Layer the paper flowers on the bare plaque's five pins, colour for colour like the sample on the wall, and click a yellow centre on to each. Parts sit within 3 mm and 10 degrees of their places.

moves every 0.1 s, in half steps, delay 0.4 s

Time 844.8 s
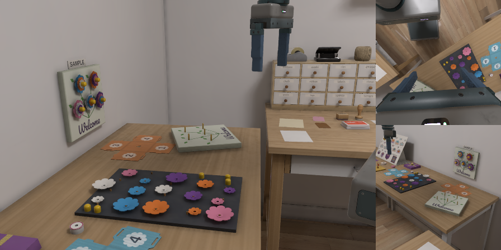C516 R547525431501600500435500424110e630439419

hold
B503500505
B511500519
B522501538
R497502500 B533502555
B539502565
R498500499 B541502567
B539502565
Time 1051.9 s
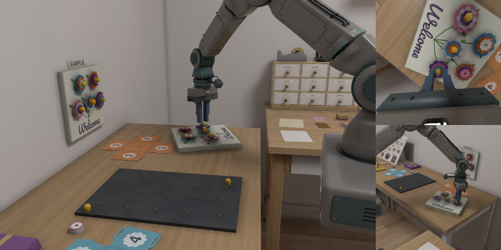C516 R514584538500600500423500436021e554473477

R511494383
R511496383
R511498383
R511498383
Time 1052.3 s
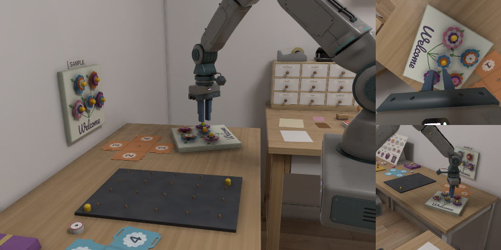C516 R516581521500600500423500436021e557464466

R511500383
R511502383
R511504383
R511504383
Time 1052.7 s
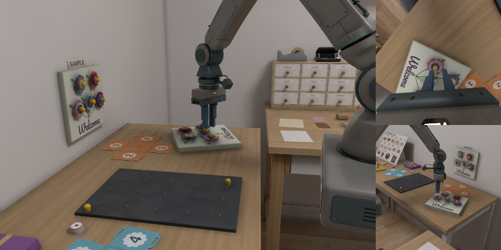C516 R518580497500600500423500436021e561456453

R511506383
R511508383
R509512384
R511516386
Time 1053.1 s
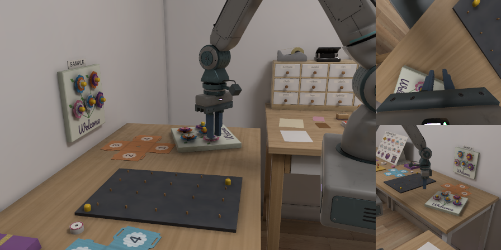C516 R521580474500600501423500436021e565451441

R511518391
R510522408
R506524431
R503522460497500500500
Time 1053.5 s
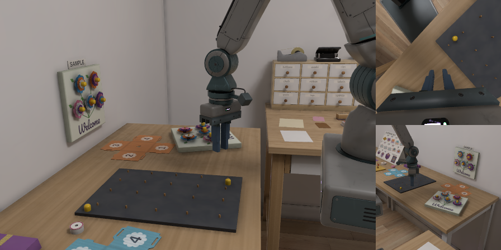C516 R523582450500600501423501436021e567449430

R501514483
R500506497
R500502500
hold
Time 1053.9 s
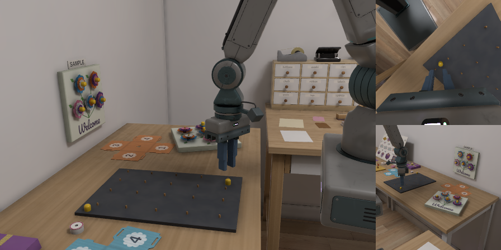C516 R525587433500600501423501436021e565450424

hold
hold
hold
hold
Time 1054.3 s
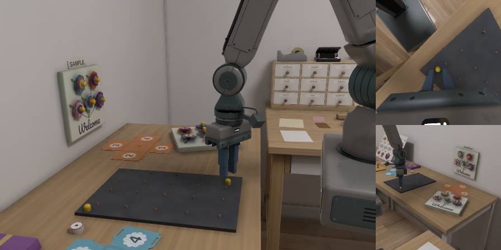C516 R525588432500600500423500436021e564451424

R500510500
R500522503
R500524503
R502520501
R500514500
R500512500
hold
